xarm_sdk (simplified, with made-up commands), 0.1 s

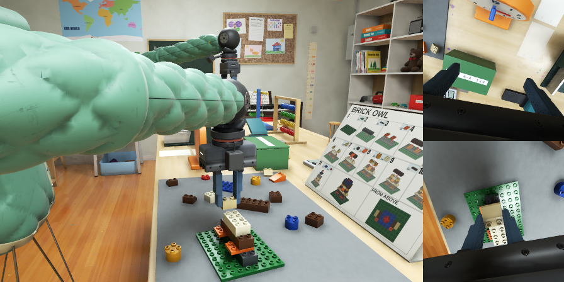R 624 -350 103, 0 0 -100, 100 8 0, 30. L 824 251 295, 0 0 -100, 0 100 0, 110. Camera 446 -894 358, 25 94 -22, 97 -26 -1
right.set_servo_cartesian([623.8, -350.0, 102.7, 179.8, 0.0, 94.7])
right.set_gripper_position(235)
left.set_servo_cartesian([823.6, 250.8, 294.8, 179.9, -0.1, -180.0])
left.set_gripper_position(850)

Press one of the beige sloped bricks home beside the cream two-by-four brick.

right.set_servo_cartesian([624.0, -351.3, 89.9, 179.8, 0.0, 94.7])
right.set_gripper_position(1)
left.set_servo_cartesian([823.8, 250.7, 294.5, 179.9, -0.1, -180.0])
